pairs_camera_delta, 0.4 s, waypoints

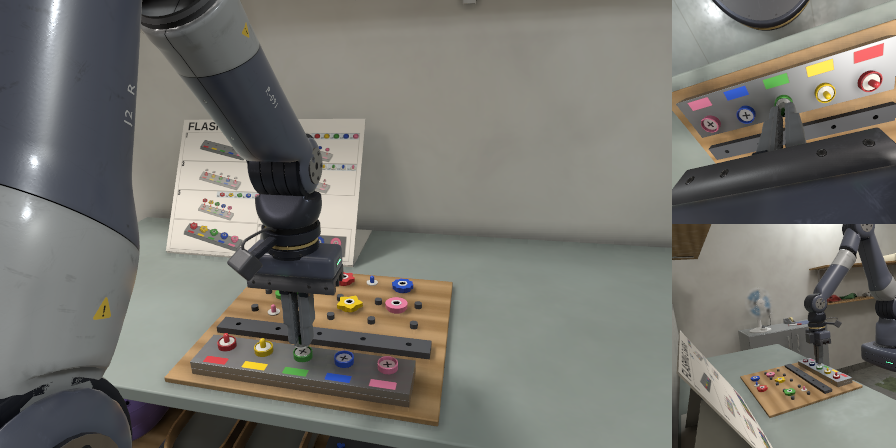R -44 141 618, 5 93 36, -96 -5 26, 7. Base. Camera 417, -5 -93 -36

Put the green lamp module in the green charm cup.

position x=+0 y=+11 z=+4 grip=-2 | base forward=+0 left=+0 turn_left=+0.0
